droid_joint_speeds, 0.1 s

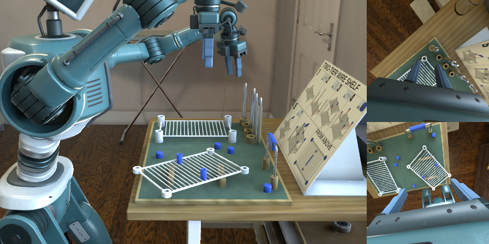R joints 130 8 -99 76 -51 97 -113, 416 16 364, 0 0 -100, 0 -100 0, 110. L joints 81 54 -53 68 -116 107 -138, 550 480 224, 16 12 -98, 61 -79 0, 36. Torso joints 420. Base. Camera 344 -1112 573, 1 95 -32, 100 -1 0

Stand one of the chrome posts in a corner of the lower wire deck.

[0.01, 0.00, 0.00, 0.00, 0.00, 0.00, 0.01, 0.00, 0.07, -0.29, -0.11, -0.61, -0.15, -0.27, -0.26, 0.67, 0.000, 0.000, 0.000, 0.00]
